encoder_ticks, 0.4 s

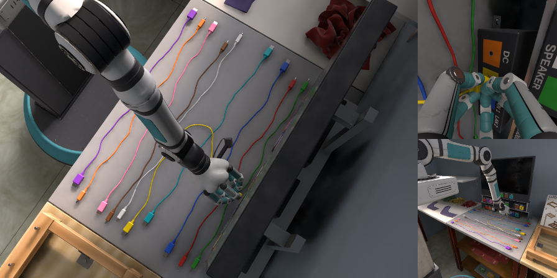R joints 10 87 76 -11 -32 55, 754 -98 46, 75 -3 -66, 38 -79 48, 9, tips 0 -20 145, 1 -4 136, 4 6 140, -8 5 140, -19 -1 144. Torso joints 915. Base. Camera 749 -244 1274, -11 19 -98, 85 53 1
2164,3032,2914,1921,1685,2672,9,0,-20,145,1,-4,136,4,6,140,-8,5,140,-19,-1,144,915,0,0,2048

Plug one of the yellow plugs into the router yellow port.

2162,3068,2894,1948,1583,2646,0,1,0,133,-5,2,131,-3,-5,130,3,-5,131,6,-8,132,915,0,0,2048
